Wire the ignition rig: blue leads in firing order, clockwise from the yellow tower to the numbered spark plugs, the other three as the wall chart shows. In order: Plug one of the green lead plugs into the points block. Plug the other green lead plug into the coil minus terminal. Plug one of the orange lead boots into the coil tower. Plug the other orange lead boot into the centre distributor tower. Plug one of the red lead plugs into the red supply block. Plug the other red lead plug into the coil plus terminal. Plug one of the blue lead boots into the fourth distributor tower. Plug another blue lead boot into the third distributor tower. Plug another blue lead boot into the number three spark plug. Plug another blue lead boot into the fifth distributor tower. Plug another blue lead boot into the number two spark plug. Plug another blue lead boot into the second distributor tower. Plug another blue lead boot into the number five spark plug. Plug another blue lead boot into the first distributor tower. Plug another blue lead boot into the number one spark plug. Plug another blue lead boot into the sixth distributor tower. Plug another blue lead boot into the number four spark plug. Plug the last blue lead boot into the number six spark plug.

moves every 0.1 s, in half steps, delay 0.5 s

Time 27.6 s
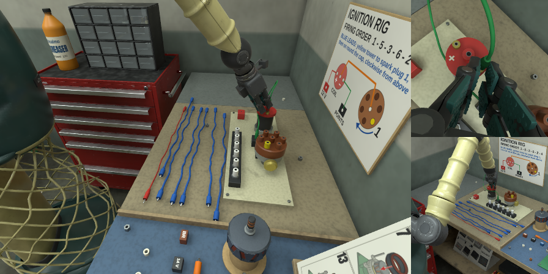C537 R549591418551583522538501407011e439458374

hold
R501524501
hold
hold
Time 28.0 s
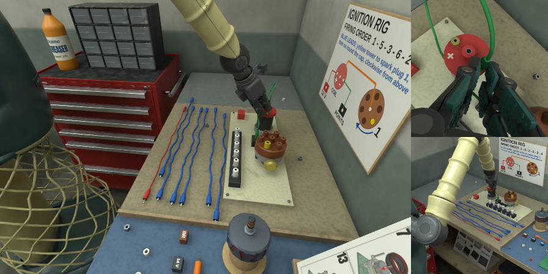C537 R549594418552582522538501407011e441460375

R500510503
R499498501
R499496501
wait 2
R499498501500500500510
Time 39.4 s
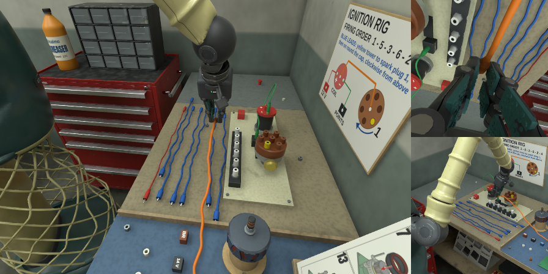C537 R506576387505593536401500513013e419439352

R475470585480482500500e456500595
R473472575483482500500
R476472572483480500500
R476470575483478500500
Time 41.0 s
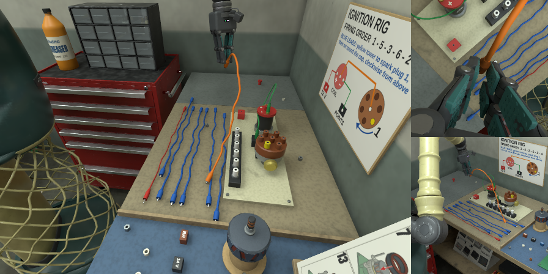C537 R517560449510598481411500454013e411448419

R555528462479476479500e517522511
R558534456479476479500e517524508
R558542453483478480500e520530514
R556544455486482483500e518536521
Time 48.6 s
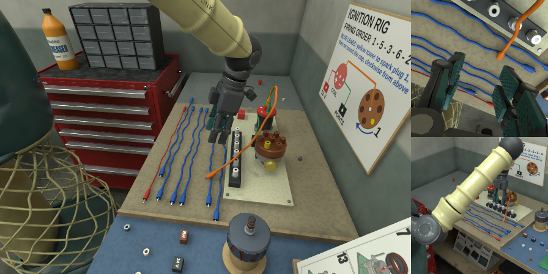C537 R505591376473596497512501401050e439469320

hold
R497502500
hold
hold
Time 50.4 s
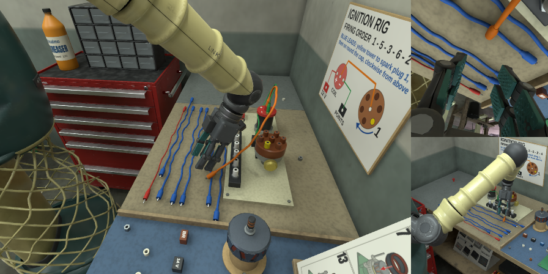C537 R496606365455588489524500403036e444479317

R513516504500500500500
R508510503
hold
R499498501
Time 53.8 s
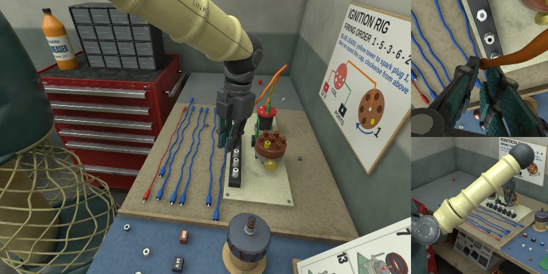C537 R514589365493600494571501430013e434475304

R561452510520470491500e510536482
R566448513520470491500
R569450518520470491500
R567464532518470493500
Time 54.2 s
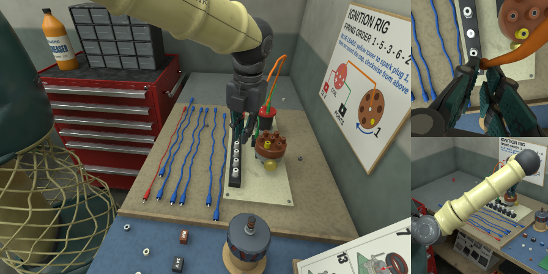C537 R524581366505600508586500449013e432479295

R559484542517472494500
R537508537511484497500
R513522521506494497500
R497516508
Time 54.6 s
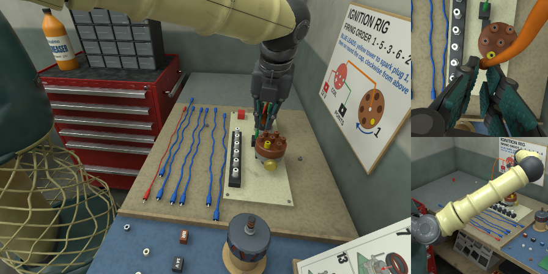C537 R538570368507597524596501470013e434487292

hold
hold
R500500503
hold
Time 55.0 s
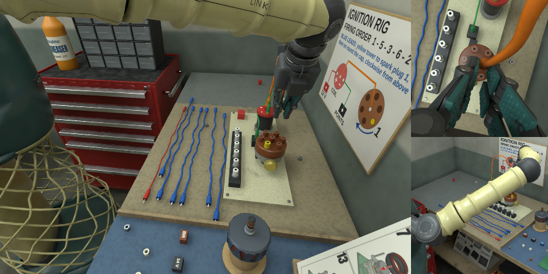C537 R549569375504594535599501486013e442493298

hold
hold
R499520501
R499542501499500501500
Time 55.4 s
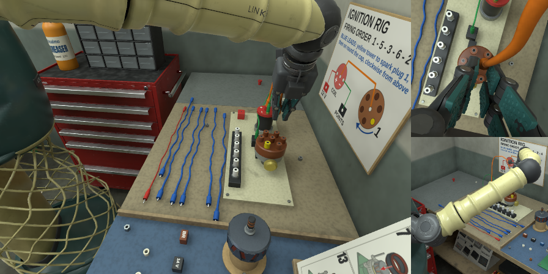C537 R548570375505593535599500487013e442494298

R499560501e511526500
R500564503e511528500
R499556501e510522501
R499542501e507514501
R497528500e506512500
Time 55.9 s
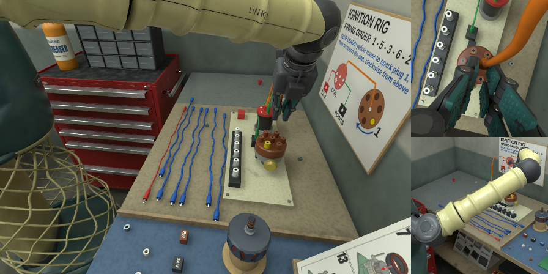C537 R548571375505593535599500487013e442494298

R497522500e504510499
R499518501e506512500
R499522501
R500526503
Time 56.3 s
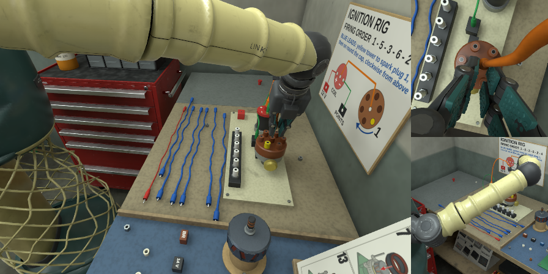C537 R549585375504594535599501487013e445499299

R500530503
R500526503
R497522503496500501500
hold
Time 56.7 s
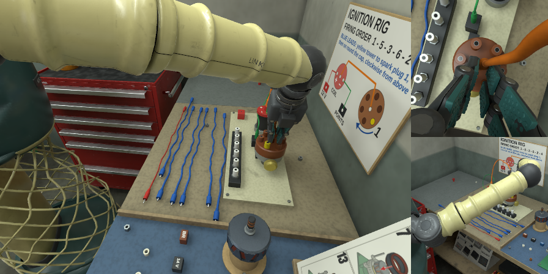C537 R549589375505594535599500487013e446501298

hold
hold
R499510501
R497498500
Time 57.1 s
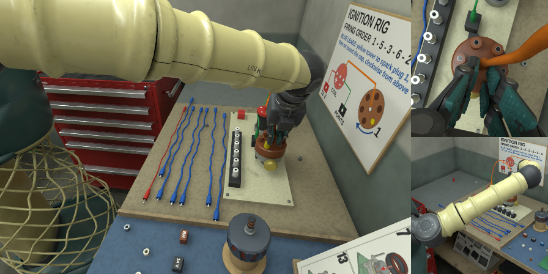C537 R549591375505593536599500486013e446503298

R497496500
hold
hold
R497498500499500501510
R497498500499500501506
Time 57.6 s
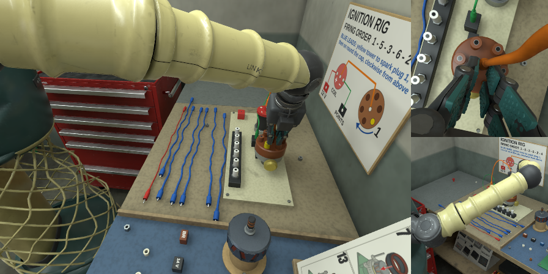C537 R549591375505593536599499486013e446502298

hold
hold
R499490493
R496478479
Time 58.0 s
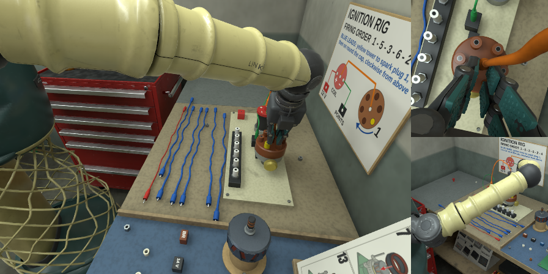C537 R549591375505594534599500486013e446502299

R489468469497506500500
R480464469493518501500
R469466483489528503500
R460474503486534503500
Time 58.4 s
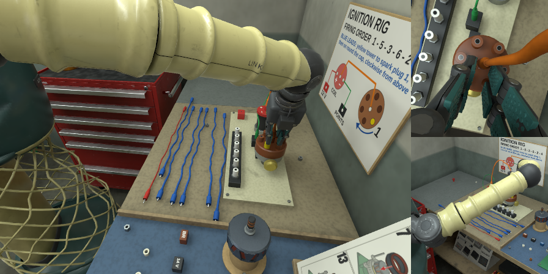C537 R548591375504594534599500486020e446501299

R452480520484536504500e480446511
R448486530486536506500e484446521
R446492534487536507500
R443494540489534509500
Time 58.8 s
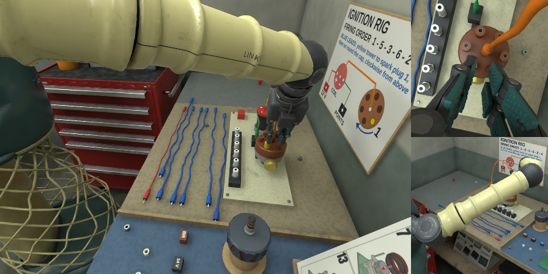C537 R546585369506595532598500480020e442498295

R442496544489534509500
R441496545489536509500
R442498547489536511500e499450558
R444500548489534511500e502458558
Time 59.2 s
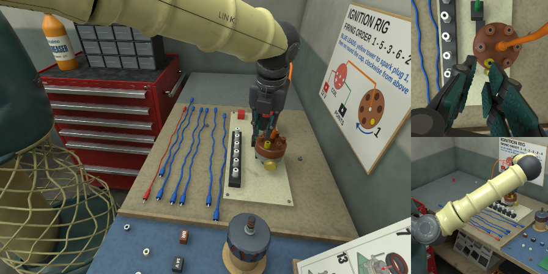C537 R537581372510597520589500455020e437486296

R446502548492534511503
R451502547492536511500
R453502547493536513505
R456502547493534513500
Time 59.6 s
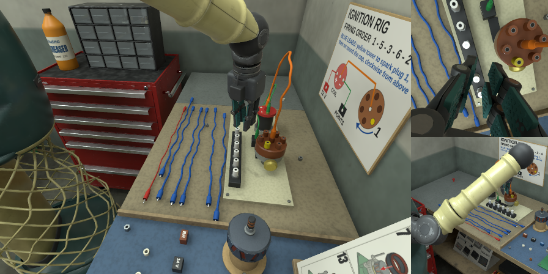C537 R524581381509599509574500433020e435473306

R459504547494534514500e509486551
R460506545494534514503e511492545
R465506544496534516505
R465506544497536514500
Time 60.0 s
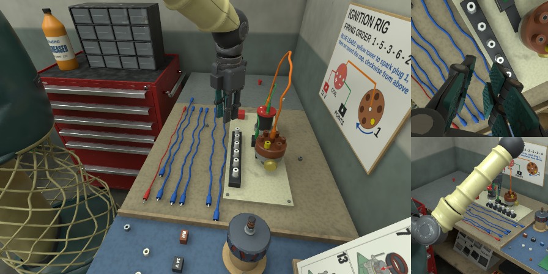C537 R513581391502600501554500416023e435464319

R466508545499536516500
R470508544499534516500
R473508544500534514505
R473508544501536516500e511510520
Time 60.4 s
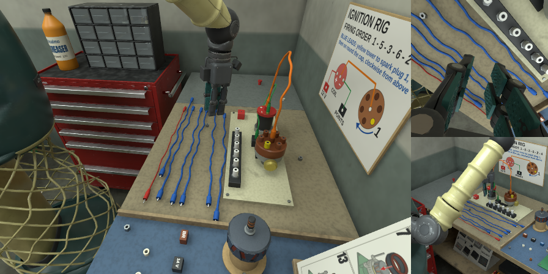C537 R504582401492600497530500405028e436460331

R475508542501536516500e513514513
R476510541503534514500
R477510542506534514505
R476510544506534514500
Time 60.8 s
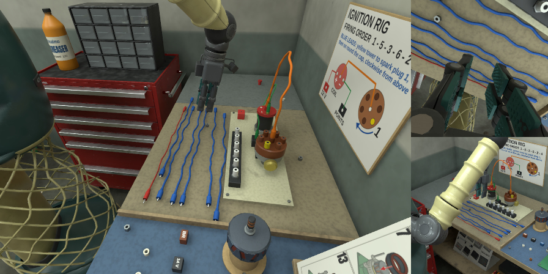C537 R497584410480598499505500400030e438459340

R477508542507534516500
R477508540507534516500
R479510538509534514504
R477510540509534514500
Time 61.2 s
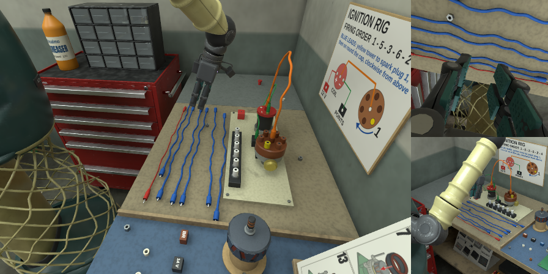C537 R491586419470595506478500402035e441461345

R480510540511536514500e511520477
R482508538513534513503e510522470
R482508535513534513505e508522469
R480510537514534511500
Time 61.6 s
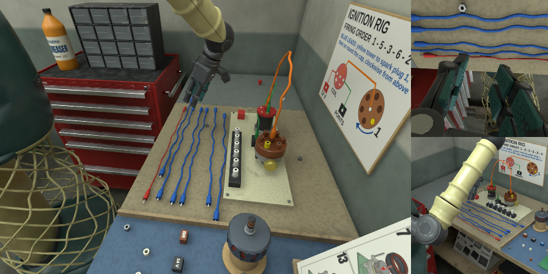C537 R486588429463591519454500411040e443464346

R483510537516534510500
R482508535516534510500
R483506534516534510500
R484508533517534508500
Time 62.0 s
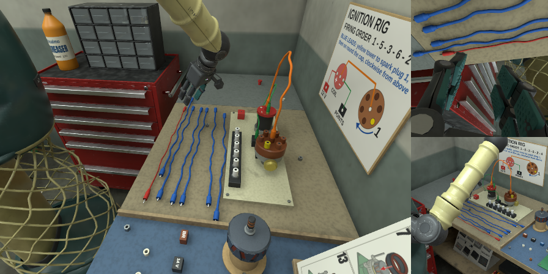C537 R482590437461585535433500426047e445467343

R484510533518534507500
R486510534520534506500
R486510534520532506500
R486512534520532503500
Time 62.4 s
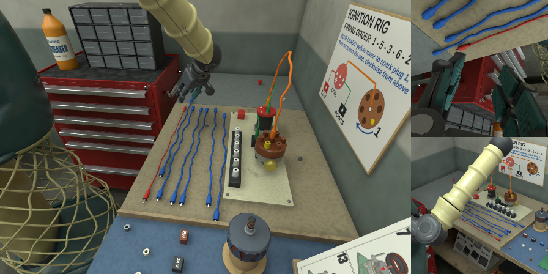C537 R478592445465577553416500445049e446472337

R486514534520534503500
R486518534521534501500
R487520533520532500500
R492524528516528499500
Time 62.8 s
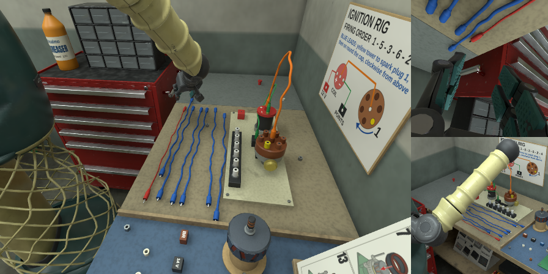C537 R475594452476568570405499468049e449479328

R493524527514524497500
R496526524513520499500
R500526517510516499500
R500520511507510499500
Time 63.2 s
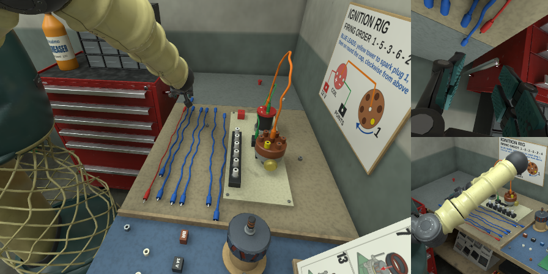C537 R472597460493557582400499491049e453495317

hold
hold
hold
R500504500501500499468
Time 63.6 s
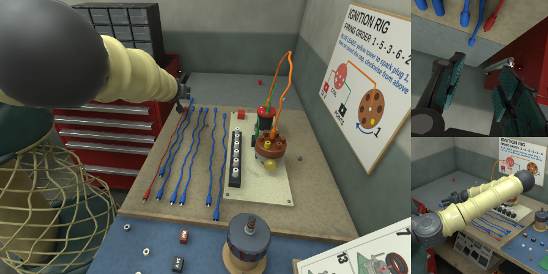C537 R471603466508549587400499510049e457519310

R497520494
R494538489501502499500
R494548489501504499500
R494548492
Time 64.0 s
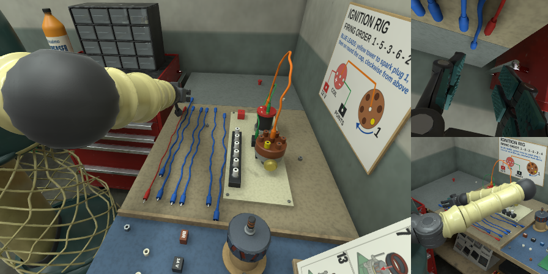C537 R471606467512546588401499514049e457528308

R499540496
R500530500
R503518503
R506508508
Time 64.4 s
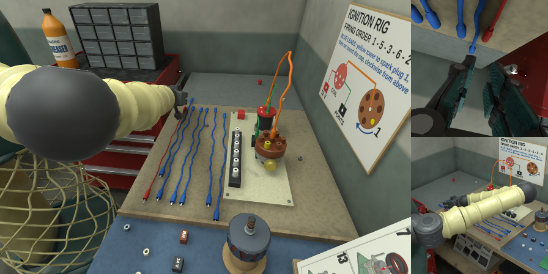C537 R470610466513545588401500515016e457534306

R506502514
R504500521
R503500525
R501502524
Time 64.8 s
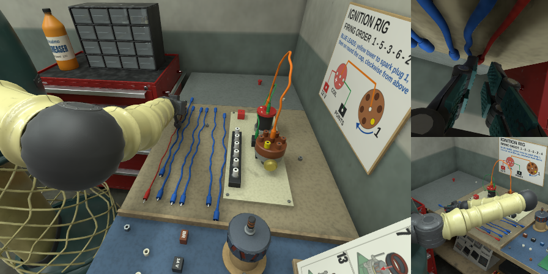C537 R470619465514545588401500516017e456543304

R501500513
hold
hold
R499500501499500499483
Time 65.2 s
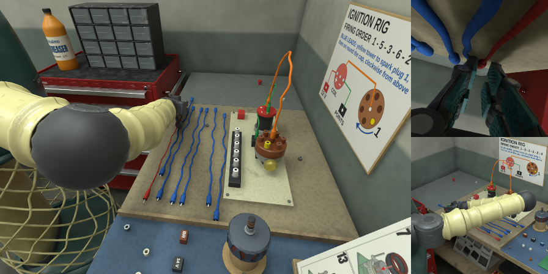C537 R471620467514545588401500516017e458545307

hold
R499500501500500500500
hold
hold
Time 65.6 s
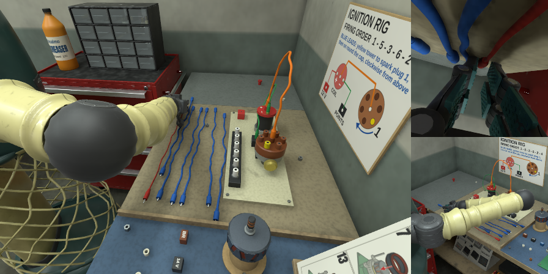C537 R471620470514545588401500516017e459545310

hold
R500476500
R503452503500498500500
R514434511500492503500
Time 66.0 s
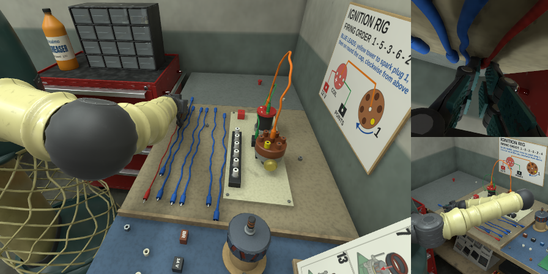C537 R471620471514545588401501516011e459545310

R528428523500484506500
R544444521494478508500
R552464515487476510500e507366581
R555478510483476509500e503374593
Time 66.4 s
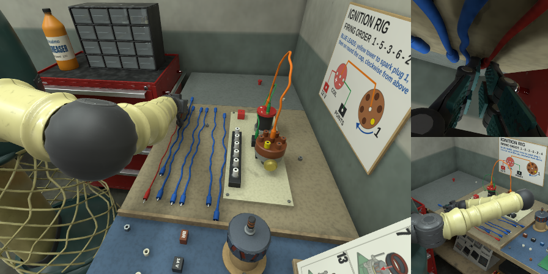C537 R472618471514545588401501516011e459544310

R554486506476474507500e499376612
R552488507470476504500
R548490506465480501500
R545490503462484499500
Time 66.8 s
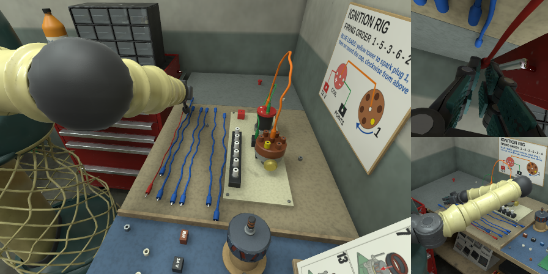C537 R477605474503546589400497505011e460523317

R547484501460486497500
R545482500460488494500
R547478499460490492500
R548478494460494492500
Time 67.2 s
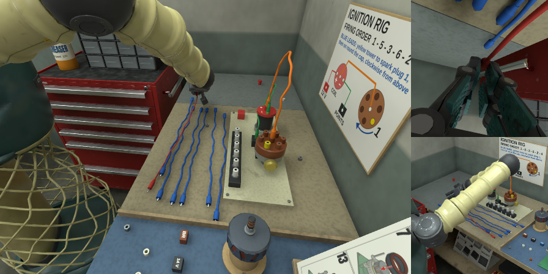C537 R488601475485558580401491488011e460498338

R551480489459498493500
R554482486459500493500e465480606
R555484482459502493500
R557486477459504493500
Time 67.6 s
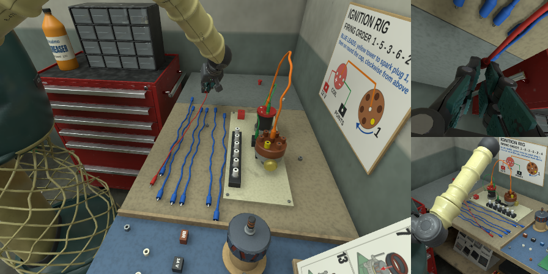C537 R498598475478578559403487480011e454479365

R558488476460506494500
R555490476462508493500
R552496476462510493500
R549500476462510493500e499544566
